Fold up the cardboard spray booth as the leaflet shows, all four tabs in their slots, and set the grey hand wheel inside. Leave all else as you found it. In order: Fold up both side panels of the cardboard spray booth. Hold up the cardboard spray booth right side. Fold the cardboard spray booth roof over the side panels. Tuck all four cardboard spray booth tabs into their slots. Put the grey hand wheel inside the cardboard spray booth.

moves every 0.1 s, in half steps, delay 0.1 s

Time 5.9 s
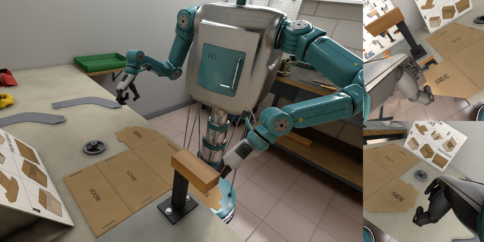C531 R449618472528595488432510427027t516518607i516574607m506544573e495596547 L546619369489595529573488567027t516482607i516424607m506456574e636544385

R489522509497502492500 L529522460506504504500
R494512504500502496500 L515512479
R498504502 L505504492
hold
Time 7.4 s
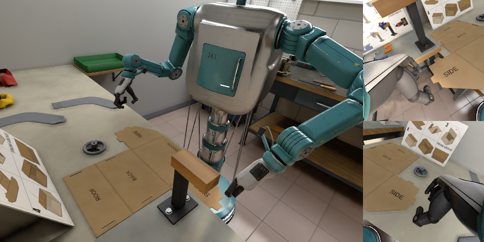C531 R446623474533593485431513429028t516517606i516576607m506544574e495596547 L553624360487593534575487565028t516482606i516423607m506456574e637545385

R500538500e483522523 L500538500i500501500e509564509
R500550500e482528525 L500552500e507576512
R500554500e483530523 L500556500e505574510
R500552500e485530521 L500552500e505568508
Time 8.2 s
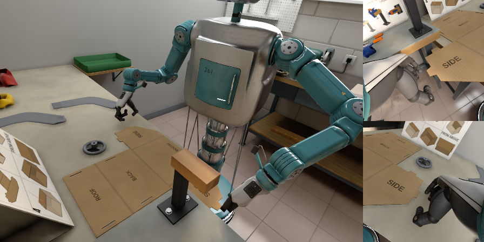C531 R446641474533593485431513429028t516517606i516576607m506544574e489606555 L553643360487593535575486564027t516482606i516424607m506456574e639570389

Re485502513 Le506522506
L500498500
hold
hold
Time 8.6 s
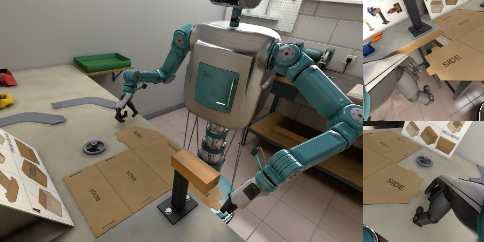C531 R446642474533593485431513429028t516517606i516576607m506544574e486607558 L553643360487593534575487564027t516482606i516424607m506456574e640576390

hold
R500506498 L498506500
R502510498 L498510500
R504518496 L498518500498502502500
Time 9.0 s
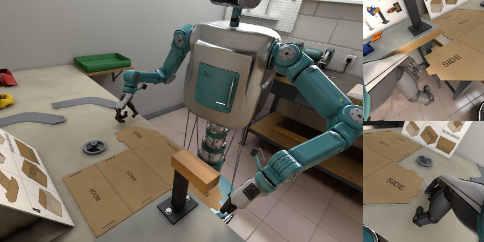C531 R446643473533593485431513429028t516517606i516576607m506544574e486607558 L553644360487593534575486564027t516482606i516424607m506456574e640576390

R504522496498500500500 L498522502
R504522498 L498520502500500500500
R502520500 L498516500
R500516500 L498510500
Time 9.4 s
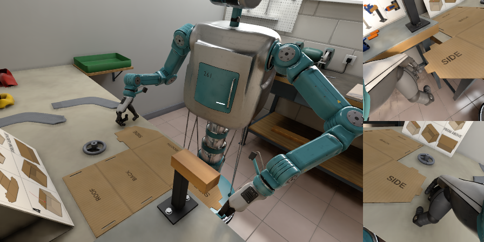C531 R447647473533593484431513429028t516517606i516576607m506544574e488608557 L552648360487593534576487564027t516482606i516424607m506456574e639578390

R500510498 L500508500
hold
R502504500i500501501
L500500500
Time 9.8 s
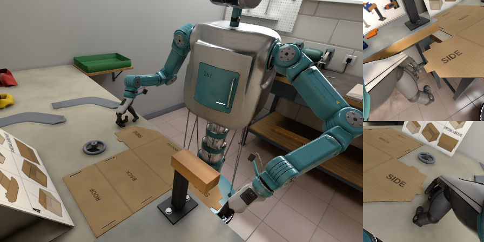C531 R447649472533593484431512429028t516517606i516575607m506544574e489608557 L552649360487593534576487564027t516482606i516424607m506456574e638579390

hold
Ri499502501
hold
hold
L500500498
Ri499502501
Ri499503501
hold
Ri499503502
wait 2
R502504498 L498502502
R504504496 L496502504
R506504494 L494502506
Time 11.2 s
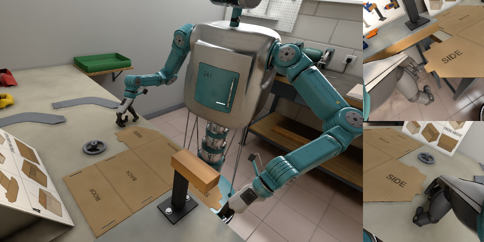C531 R447648472533593484431512429028t516517606i516576607m506544574e489608557 L552649360487593534576487564027t516482606i516424607m506456574e638579390

R508504493i499503501 L494502506
R509504491 L492502507
R509504491 L492500507
R508504493 L494500506
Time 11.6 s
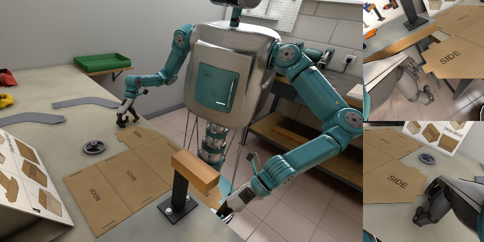C531 R448648471533593484431512429028t516517606i516577607m506544574e489609556 L551650362487593534576487564027t516482606i516424607m506456574e638579390

R508500495 L496498504
R508496497 L496494504
R508492499 L499488508i500499500
R512488503 L505488514
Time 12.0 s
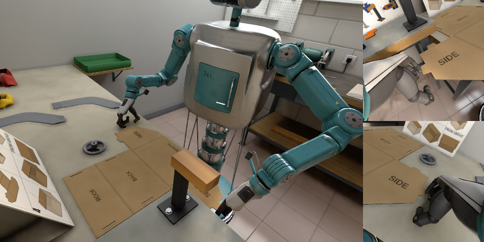C531 R449648471533593484430512429029t516517606i516578608m506544574e489609556 L551649362487593534575487565027t516482606i516424607m506456574e638579390

R519488509i500499500 L511490517
R523492515 L513494521
R521498513i500498500 L511498521
R514500507i500498500 L509502515i500501500
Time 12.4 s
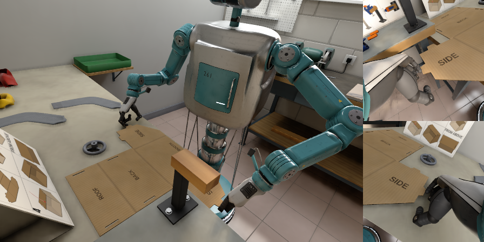C531 R451646473533593484430512429029t516517606i516579608m506544574e491608558 L553647364487593534575487565028t516482606i516423607m506456574e641577391

R510500503i500498500 L503502510
Ri500498500 Li500501501
L498500506i500501501
Ri500498499
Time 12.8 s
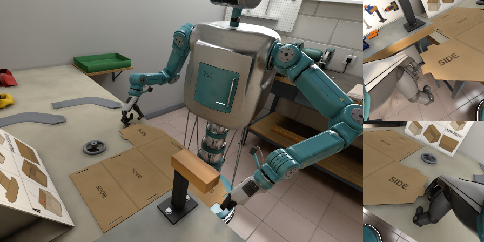C531 R453646475533593484430513429029t516517606i516577608m506544574e493608560 L555647366487593534575487565028t516482606i516423607m506456574e643576392

Li500501500
hold
hold
R504492496 L496494504
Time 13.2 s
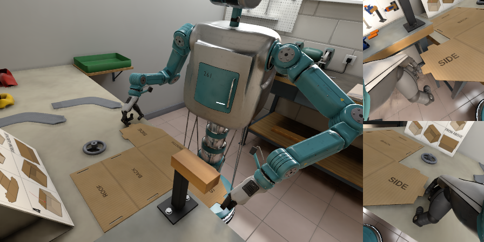C531 R453646475533593484430513429028t516517606i516576607m506544574e493608560 L555647366487593534575487565027t516482606i516424608m506456574e643576392

R506484494 L494484504
R509466491 L492466507
R515450487i500500501 L489448511
R519438483i500501501 L483434519
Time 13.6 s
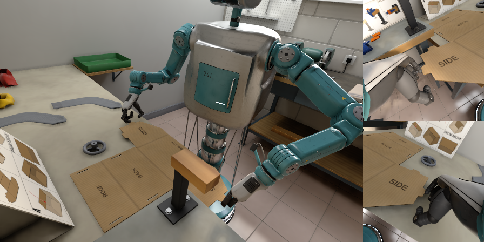C531 R454641474533593484430512430028t516517606i516575607m506544574e492608560 L554642366487593534575487565027t516482606i516424608m506456574e644574391

R525432476 L480428525
R525438476 L478436528
R523452478 L480450525
R513482489i500502501 L489482515
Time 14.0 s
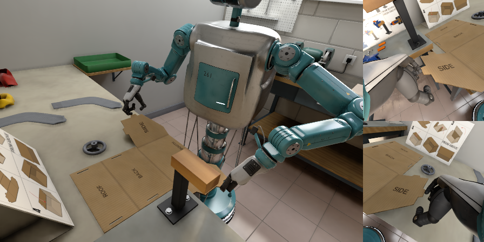C531 R457628470532593484430512430028t516517606i516576607m506544574e487608557 L551628369486593533575488565027t516482606i516424607m506456574e645570390

R500514502 L502516500
R487546517 L515550485502504500500
R480568525i500502502 L525574478
R484578531498492500500 L531582482500508502500
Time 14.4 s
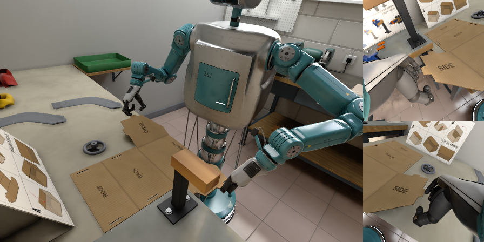C531 R456632472533593484430512429028t516517606i516576607m506544574e487607558 L553633368487593534576487564027t516482606i516424607m506456574e645570390

R492576535494486500500e532492530 L533576490498514506500
R502562534492484503500e528488530 L534558500499516508500
R510544529492484503500i500499499e520484529 L528540506499516508500
R509526519496488502500e511488519 L518522507498512506500
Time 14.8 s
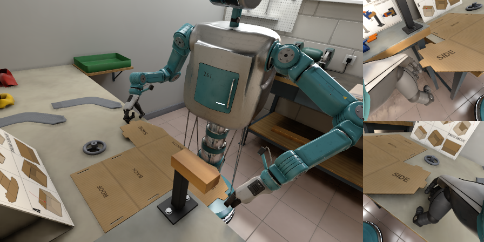C531 R455647479534593483437509423029t516517606i516578609m506544574e494606564 L559646366486593535582491557027t516482606i516424608m506456574e646574392

L508510503498506502500
hold
R500502500500500500500
hold
hold
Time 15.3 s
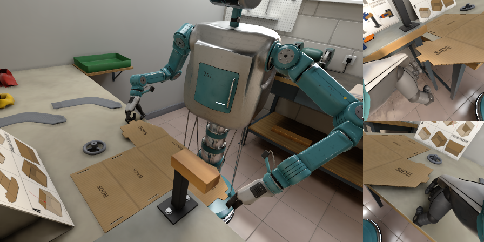C531 R456649480534593483440507420028t516517606i516576607m506544574e495604567 L561649367486593535584493554027t516482606i516424608m506456574e647574393

R504498498 L498496502
R506494496 L496492506
R511486491 L495484510
R515476487 L493476512
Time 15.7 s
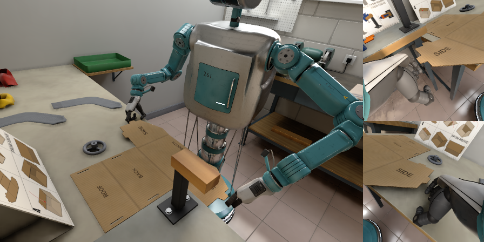C531 R457648480534593483440507420028t516517606i516577608m506544574e495604567 L560647368486593535584493554027t516482606i516424608m506456574e647574393

R517464483502498498500 L489462515
R515452481 L485452517
R517444479504498496500 L481444521i500499500
R520440475506496496500 L478440526502502500500
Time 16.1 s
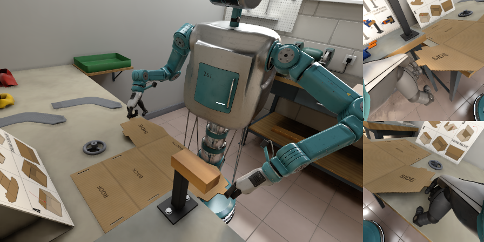C531 R460640477535592484440509420028t516517606i516577608m506544574e494605566 L558639371485593534584493554027t516482606i516424608m506456574e649570393

R522440469508494493500 L472440530
R524442464509492491500 L468444534
R528446462511492491500 L464448538
R531450460511492491500 L463452543e485498489
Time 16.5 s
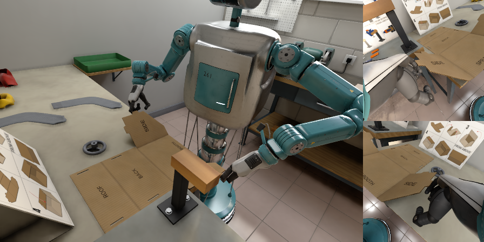C531 R464627471539591490443515419028t516517606i516577608m506544574e484605560 L553627376485593535584493554028t516482606i516423608m506456574e649567392

R535456458509494491500i500499500 L457456545
R539460451507494491500 L453462549
R543468445504496494500e471516420 L447470552502502502500
R544476443502496494500e485520421 L443476552504502504500i500501499
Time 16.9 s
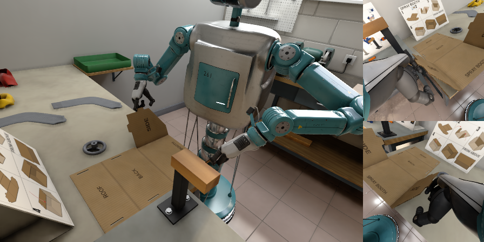C531 R472618462544590497447523418028t516517606i516576608m506544574e474606547 L544618386486593535584493554028t516482606i516423608m506456574e645568389

R544484443498498494500 L443490550
R539490445 L447500546502500502500
R529496458 L458506535
R520500473i500501500 L471506524
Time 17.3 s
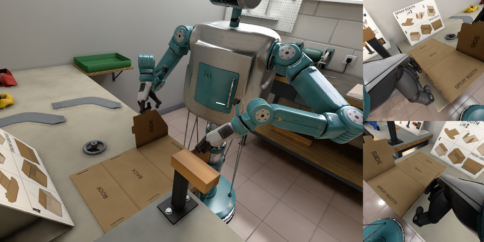C531 R480615450547588497449524418028t516517606i516575608m506544574e472610532 L532616396484591537584493553027t516482606i516424607m506456574e635576387

R511500485 L487504513i500500501
hold
hold
Ri500501500 L500502500
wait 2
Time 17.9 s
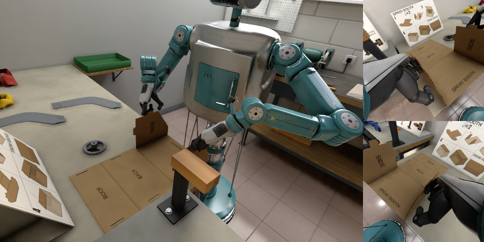C531 R482615448547588497449524418028t516517606i516576608m506544574e472611528 L530617398484591537584493553027t516482606i516424608m506456574e631579387

R509506489 L493504509
R523514476500498500500 L481510519
R541526457 L470516530500498500500
R552538444500498500500 L464520536i500499500
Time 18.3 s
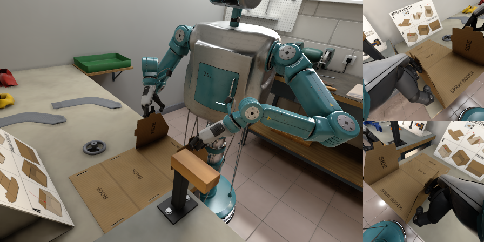C531 R485617444547588497449524417028t516517606i516577608m506544574e473611526 L527618401484591537584493553027t516482606i516424608m506456574e629581387

R558548440500498500500 L468518534500498500500
R554556444 L478516526
R547560453 L487512515
R538560461 L493508509
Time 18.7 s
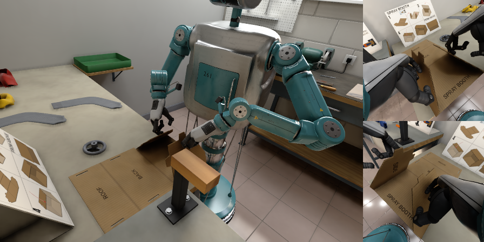C531 R497627433547588498450524417028t516517606i516577607m506544574e480615518 L522622407483591537584493554028t516482606i516423607m506456574e622587389

R526552472
R519538481 L498502500
L498502500
R498496502 L496502502
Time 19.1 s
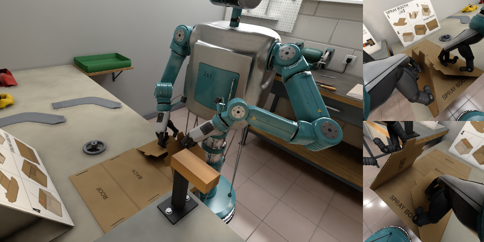C531 R502637427547588498450524417028t516517606i516577607m506544574e486617517 L521622407483591537584493554028t516482606i516423607m506456574e621588389

R487474513 L494504506
R475456524 L491510511
R468444532 L485518517
R464444538i500499500 L479526521i500501501
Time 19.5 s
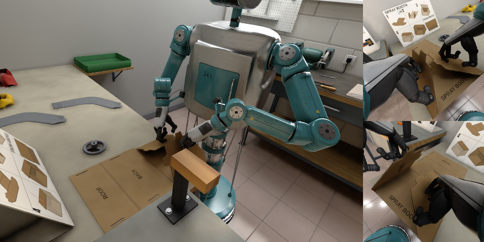C531 R499631430547588497450524417028t516517606i516577607m506544574e484616517 L519624409483591537584494554028t516482606i516423607m506456574e620589390

R464450538 L472536530e471524514
R466460536 L468544532
R470470530 L468548532
R476478526 L474550528i500499500
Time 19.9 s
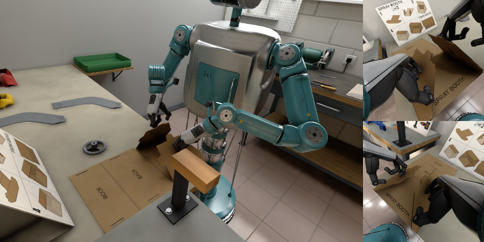C531 R491621438547588497450524417028t516517606i516576607m506544574e478614520 L514631415483591537584493554027t516482606i516425608m506456574e614594393

R479484519i500501500 L481542521
R485488515 L487530515
R487490513 L494510504
R489490513 L504490496
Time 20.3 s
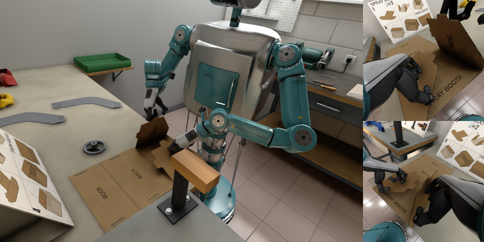C531 R487617442547588497450524417028t516517606i516577607m506544574e475612523 L510639419483591537584493554027t516482606i516424608m506456574e610599397

R487488513 L515466485i500499499
R485486515 L524448474
R479478521e473484518 L534436464
R474472528e456472529 L543430455
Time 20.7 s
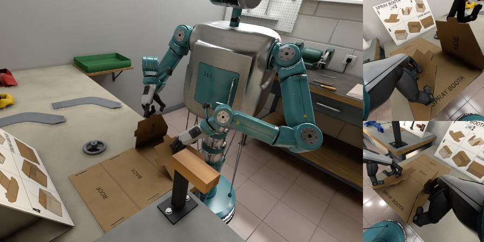C531 R485615445547588497450524417028t516517606i516577607m506544574e473611525 L514631415483591537584494554028t516482606i516423607m506456574e613597394

R468466532e440458538 L554430444
R466464532e444456536 L560434438i500500501
R466460528e450456529 L564438434
R467458520e453456521 L562442436i500501500
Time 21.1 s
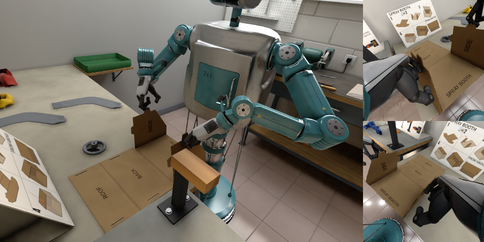C531 R478608452547588497450524417028t516517606i516577607m506544574e463604531 L525617403483591537584494554028t516482606i516423607m506456574e624585388

R466458508e458460505 L556444442
R466462498e462462494 L547444451
R473470492e470468494 L534448466
R483482491e478474495 L521454477
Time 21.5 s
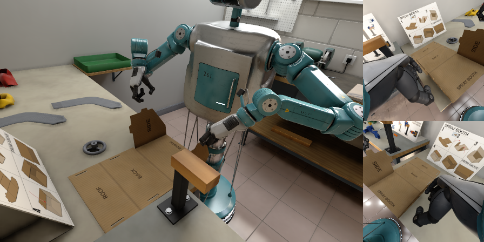C531 R471599453547588497450524417028t516517606i516577607m506544574e454595533 L536605392483591537584494554027t516482606i516424607m506456574e636572386

R492492497 L509468489
R498498498 L504482494
L502492498
hold
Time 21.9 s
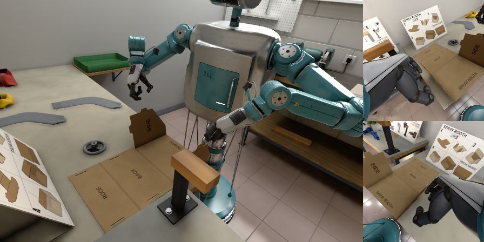C531 R470598452547588497450524417028t516517606i516577607m506544574e451592533 L538599390483591537584494554027t516482606i516424607m506456574e639568385

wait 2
Lt501501501i500499502
Lt502505508i500493510m500499511
Lt503514515i501482516m499491531
Lt497523515i502479514m498463546
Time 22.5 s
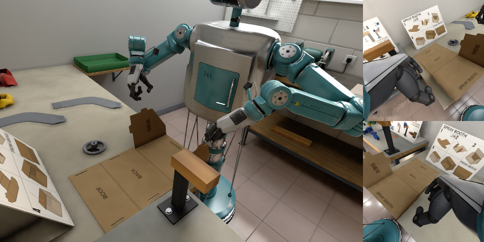C531 R470598452547588497450524417028t516517606i516577607m506544574e451592533 L538599390483591537584493554033t517486612i516418615m506456582e639567385

Lt498523508i504483506m499441536
Li504493501m499449517
Li503495499m500473502
Lt499503499m500491499
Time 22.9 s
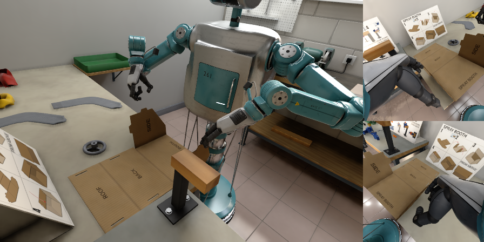C531 R470598452547588497450524417028t516517606i516577607m506544574e451592533 L538599390483591537584493554096t516510623i520397625m504399626e639567385

Lm500497500
hold
Rt501499503i500502505m500500503
Rt502492512i500511514m499503520
Rt500483516i502521516m498524542
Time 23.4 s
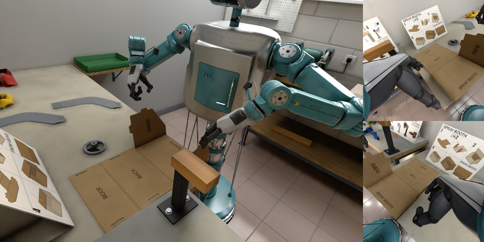C531 R470598452547588497450524417029t516517607i516578609m506544575e451592533 L538599390483591537584493554096t515512623i521394624m504394625e639567385

Rt498475512i503523510m498549544
Rt498479505i505512503m499556527
Rt500488500i504505499m500533509
Rt500496499i502502499m500518500
